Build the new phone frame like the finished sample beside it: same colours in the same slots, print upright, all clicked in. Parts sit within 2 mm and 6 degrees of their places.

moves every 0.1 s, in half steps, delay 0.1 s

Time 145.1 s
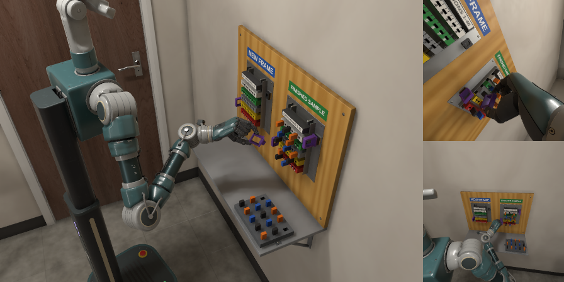C538 R530707516588546486548413510019t515523624i515570626m507545563r490543556l478542551e438733449

R487454581506476472500e526508523
R493456574508472473500
R501462566509470475500
R505468556511470479500
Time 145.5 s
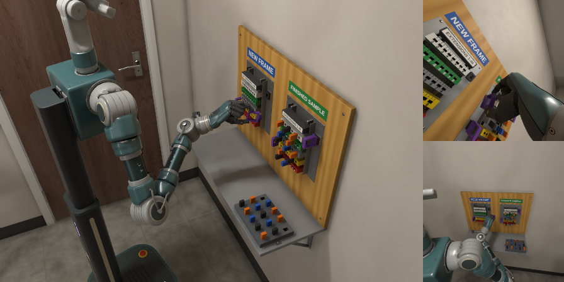C538 R529696533596528505527405513019t515523624i515570626m507545563r490543556l478542551e443736456

R509474545514470482500
R511478536513468485500
R512484526511472487500
R510490516510478491500
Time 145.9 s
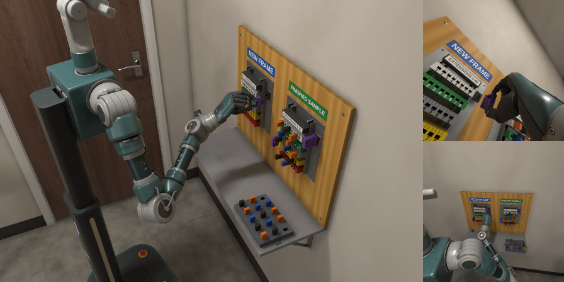C538 R532691543595514528512401508019t515523624i515570626m507545563r490543556l478542551e449734456

R507494511509484494500
R504494507505490497500
R501496504503494497500
R500498502
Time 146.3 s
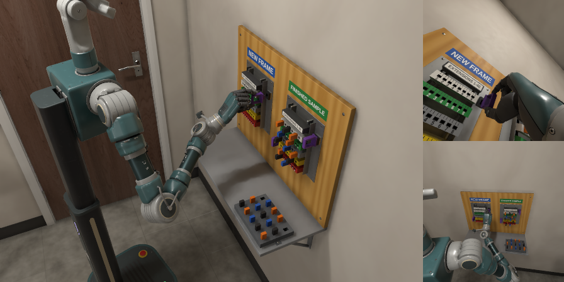C538 R534689546592509538508400504019t515523624i515570626m507545563r490543556l478542551e452732454

R499498502
hold
hold
hold
hold
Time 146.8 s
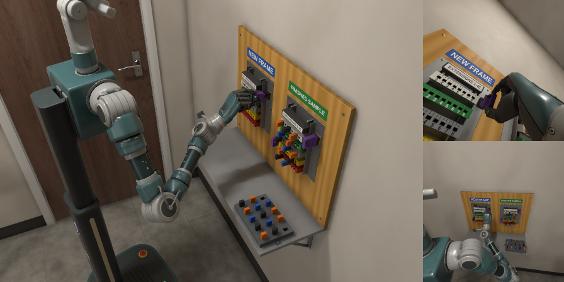C538 R534689546592508539508400503019t515523624i515570626m507545563r490543556l478542551e453732454

R502502501503496495500
R507504504502494493500
R510502506501496494500
R505500505
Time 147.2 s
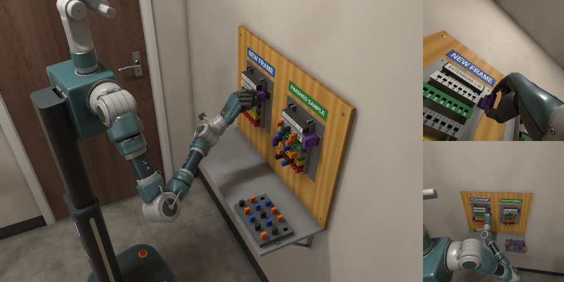C538 R535690547591505541505400502019t515523624i515570626m507545563r490543556l478542551e454731454

R503498505
R503498505
R505498505
R505498503
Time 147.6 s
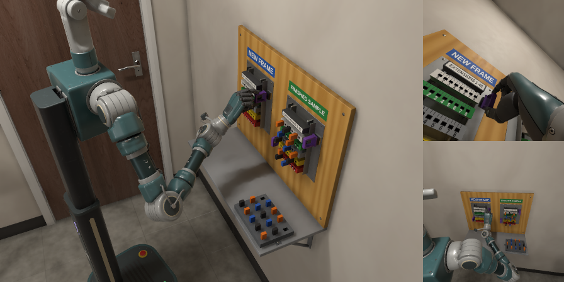C538 R537690548591504541504400502019t515523624i515570626m507545563r490543556l478542551e455731455

hold
R498498500
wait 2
R500498502
R503498503t501513497i502487496
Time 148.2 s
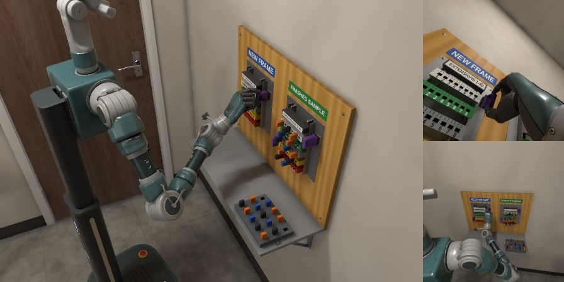C538 R538690548591504541504400502019t515523624i515570626m507545563r490543556l478542551e456731456

R503500503t501504499i501495499
R500500502t500499500i500501500
Rt500499500i500502500
Rt500499500i500502500
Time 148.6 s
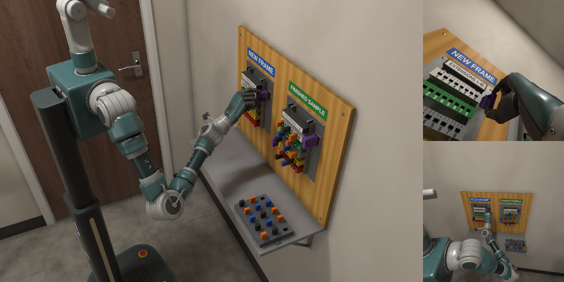C538 R539690548591504541504400502021t515521624i515571625m507545563r490543556l478542551e456731456

Rt500498500i500502500
Rt500494500i500505500m500500502r500499501l500499501
Rt500495500m500499506r500499502l501497503
Rt500497500r500498506l500499504
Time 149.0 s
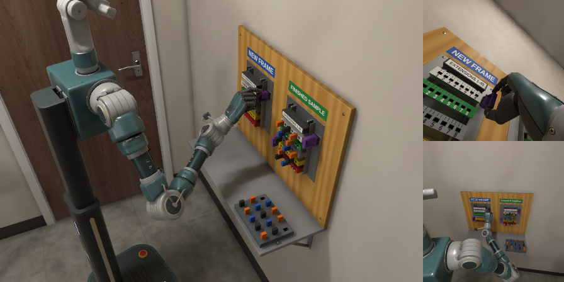C538 R539690548591504541504400502026t515519624i515575625m507545563r490543556l478542551e456731456

R496498501m500500506r500499504l500499503
R496498501m500500506r500499507l501499505
R487498497l501499504
R477500491t500504500i500497500m500500503r500499504l501500504
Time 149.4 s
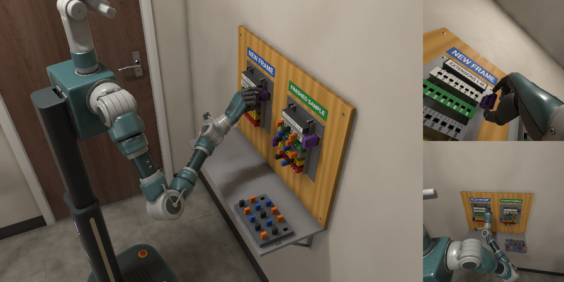C538 R539690548591504541504400502030t515516624i515578625m507544571r490541562l478539555e456731456

R472500488503502495500t500509500i500492500
R473498490506504490500t500501500i500497500
R481498496t501506499i501494499m500500499r500500499
Rt500501500i500498500m500500501r500500501
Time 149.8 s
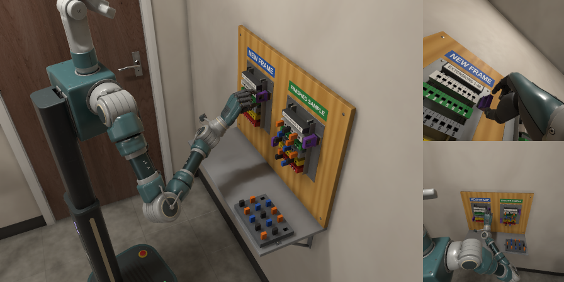C538 R534690546592501540500400500022t515521624i515572625m507544574r490540566l479539559e453731454

Rt500504500i500496500
Rt500505500i500495500r500500501
Rt500509500i500496500
Rt500504500i500496500
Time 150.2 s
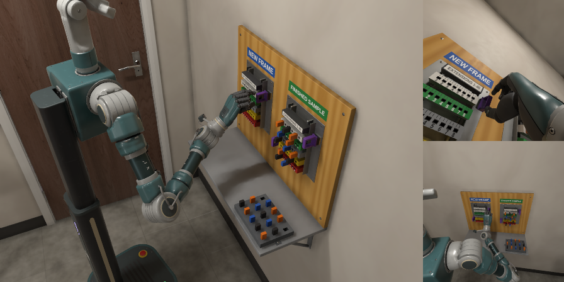C538 R534690546592500540500400500016t515524624i515569625m507544574r490540566l479539559e453732454

Rt500503500i500496500
Rt500503500i500496500
Rt500501500i500499500
Rt500506498i501494498m500500498r500500498l500500499
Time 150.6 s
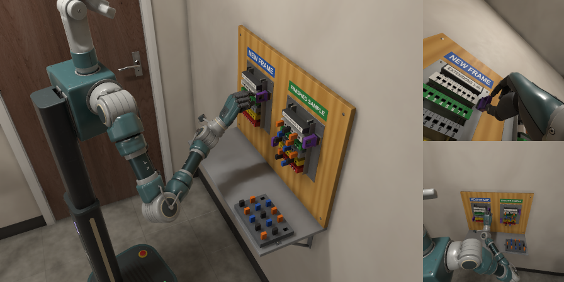C538 R534690546592500540500400500008t515530624i515564625m507544575r490540566l479539559e453732454

Rt499500500i500499500m499500500r500500499l500499500
Rt500506499i500494499m500500499l500500499
Rt501510497i501490497m500500497r500500497l500500498
Rt500499501i500501501m500500501r500500501l500500501
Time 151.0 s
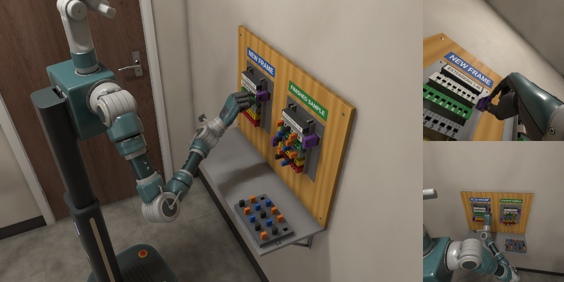C538 R534690546592500540500400500003t515533624i516560625m506544574r490540565l479539559e453732454

hold
R498498500m500500502r500500502
R502498501
R507498504
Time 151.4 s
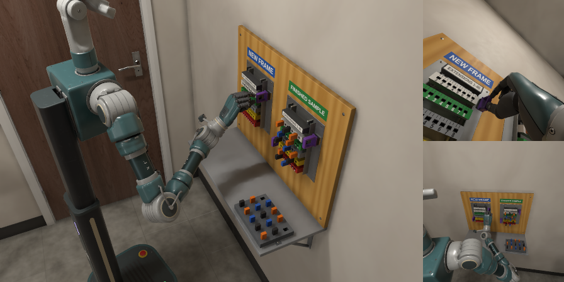C538 R534690546592500540500400500004t515533625i516561626m506544574r490540566l479539560e453732454

R510498506
R512500507
R519500510
R526500512
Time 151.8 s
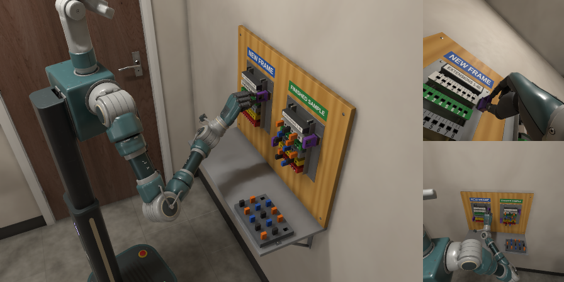C538 R535690546592500540500400500005t515532625i516560625m507544574r490540566l479539560e454732455

R530500513i499502500
R532502513t500502499
Ri499504501
R530502513
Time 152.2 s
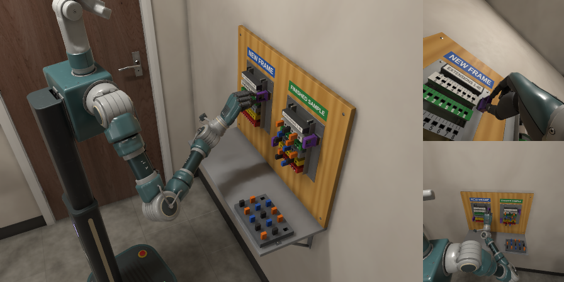C538 R535689546592500540500400500005t515531624i516560625m507544574r490540566l479539560e455732456

Ri499502501
Rt501508499i501496499m500500499r500501499l500500499
Rt502514496i502490496m500500497r500500497l501500497
Rt502518495i502486495
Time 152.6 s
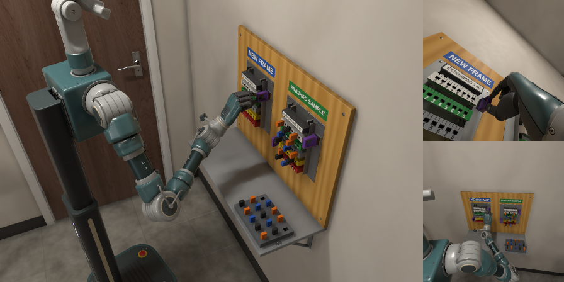C538 R535689546592500540500400500006t515531624i516559625m507544574r490540565l479539559e455732456

Rm500500497r500500497l501501497
R516492506t503512497i501496499m500500497r500500497l501500497
R502490500l500500498
R486492491499502496500t502507499i499502501m500500499r499500500l501500500
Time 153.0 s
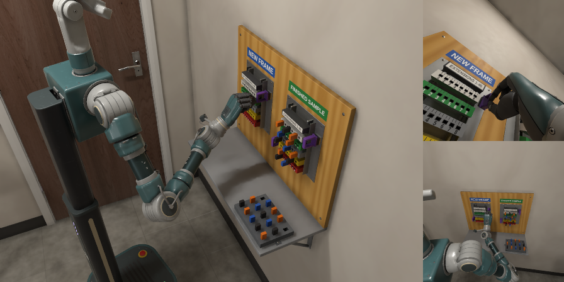C538 R535691547592502540502400500000t514537622i518548621m507544570r490540561l479539555e455732456

R472494486491502498500t501498501i498510503m500500502r500500502l500500503
R470496485480500501500t501490502i498513503m500500505
R481500488470500503500i498512503m500499504r500500502l500500503e501472454
R489504490464498504500t500493501m500500502r500500502
